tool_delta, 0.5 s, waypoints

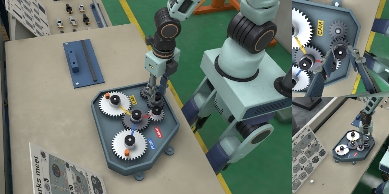R 90 727 653, 0 100 0, 71 -1 70, 40. Base. Camera 828, 5 75 65, 100 -7 0

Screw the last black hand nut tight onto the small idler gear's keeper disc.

R500500500500500500478
